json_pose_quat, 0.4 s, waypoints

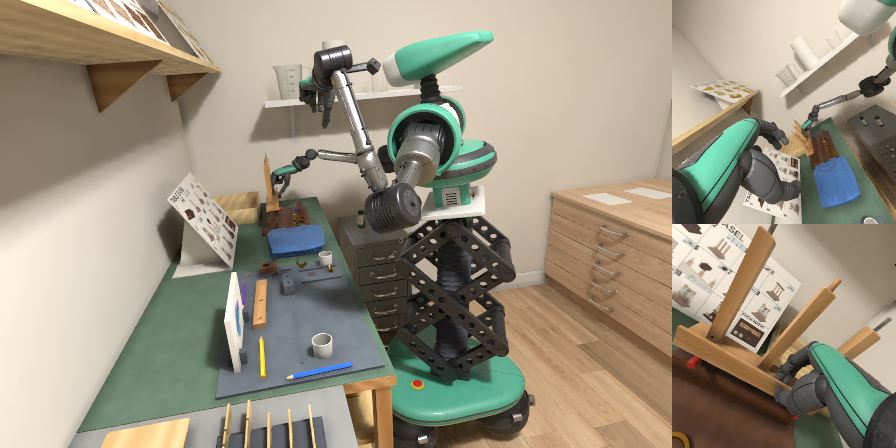R 723 -173 888, 30 17 -94, 86 39 34, 7, tips 14 36 124, 22 58 126, 8 59 126, -9 40 59, -20 38 54. L 300 303 1240, 30 -40 -87, -51 70 -50, 57, tips 15 -11 124, 23 -83 126, 6 -82 126, -10 -40 66, -21 -39 59. Base. Camera -81 1274 1315, 33 -88 -34, -94 -32 -8
{"right": {"position": [0.723, -0.173, 0.888], "rotation": [0.080, 0.531, 0.830, 0.153], "gripper": 0.007, "thumb": [0.014, 0.036, 0.124], "index": [0.022, 0.058, 0.126], "middle": [0.008, 0.059, 0.126], "ring": [-0.009, 0.040, 0.059], "little": [-0.020, 0.038, 0.054]}, "left": {"position": [0.300, 0.303, 1.240], "rotation": [0.085, -0.298, 0.919, -0.243], "gripper": 0.057, "thumb": [0.015, -0.011, 0.124], "index": [0.023, -0.083, 0.126], "middle": [0.006, -0.082, 0.126], "ring": [-0.010, -0.040, 0.066], "little": [-0.021, -0.039, 0.059]}, "base": [0.000, 0.000, 0.000]}

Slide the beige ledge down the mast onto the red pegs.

{"right": {"rotation": [0.076, 0.526, 0.834, 0.149], "gripper": 0.019, "thumb": [0.014, 0.030, 0.124], "index": [0.023, 0.064, 0.126], "middle": [0.007, 0.064, 0.126], "ring": [-0.009, 0.039, 0.063], "little": [-0.021, 0.038, 0.057]}, "left": {"position": [0.301, 0.304, 1.240], "rotation": [0.085, -0.298, 0.919, -0.245], "little": [-0.021, -0.040, 0.058]}, "base": [0.000, 0.000, -0.001]}
